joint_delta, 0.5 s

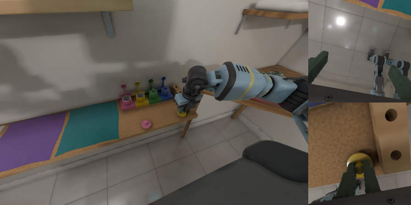R joints 114 59 -84 116 -102 86 -122, 495 -283 31, 12 0 -99, -2 -100 0, 15. L joints 29 113 30 128 122 -93 46, 354 352 239, 0 0 -100, 0 -100 0, 110. Torso joints 291. Base. Head -20 46. Camera 225 -28 443, 65 -24 -72, -35 -94 0

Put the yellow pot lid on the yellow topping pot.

R544442530474542559526485 L500500500500500500500500 B500500500
